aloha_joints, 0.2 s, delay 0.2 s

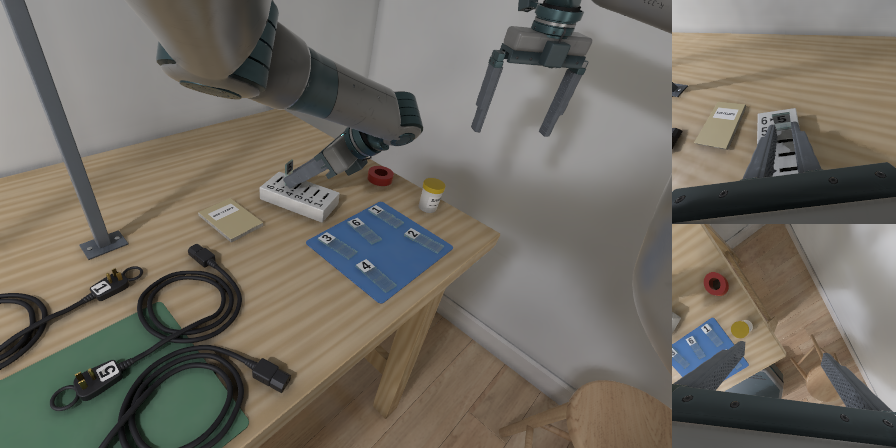R joints 64 26 -62 76 -117 99 -137, 706 -192 979, 0 0 -100, 0 -100 0, 128. L joints 62 12 -99 64 31 -92 127, 724 214 831, 35 63 -69, 87 -49 0, 25. Torso joints 849. Camera 42 217 1262, 77 -11 -62, -7 -99 10
[1.082, 0.203, -1.724, 1.111, 0.538, -1.611, 2.218, 0.19, 1.120, 0.446, -1.088, 1.331, -2.037, 1.721, -2.393, 1.00, 0.849]

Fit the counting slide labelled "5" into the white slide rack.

[1.079, 0.201, -1.726, 1.108, 0.535, -1.610, 2.220, 0.34, 1.120, 0.446, -1.088, 1.330, -2.037, 1.721, -2.394, 1.00, 0.849]
